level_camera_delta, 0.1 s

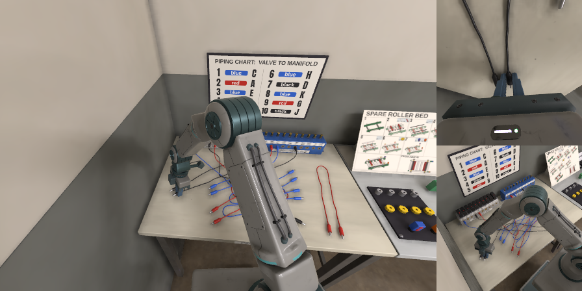R -175 692 468, -17 98 -10, 50 0 -87, 12. Base. Camera 706, 0 66 75, 100 0 0

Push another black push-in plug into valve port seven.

R504476504500504500488
